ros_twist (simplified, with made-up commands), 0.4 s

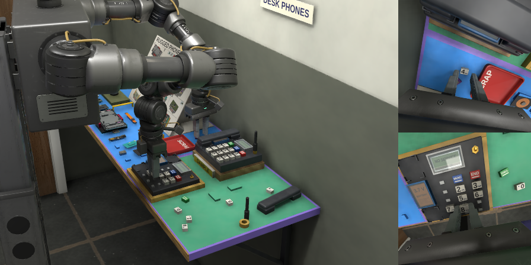R 291 -37 60, 0 -1 -100, 19 -98 1, 19. L 518 204 42, 0 0 -100, -94 -34 0, 28. Base. Camera 28 -1367 881, 26 85 -45, 96 -30 0

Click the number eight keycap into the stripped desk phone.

right_twist: {linear: {x: 0.000, y: 0.000, z: -0.029}, angular: {x: 0.00, y: 0.00, z: 0.00}}
right_gripper: {position: 0.000}
left_twist: {linear: {x: 0.000, y: 0.000, z: 0.000}, angular: {x: 0.00, y: 0.00, z: 0.00}}
left_gripper: {position: 0.028}
cmd_vel: {linear: {x: 0.000, y: 0.000}, angular: {z: 0.000}}
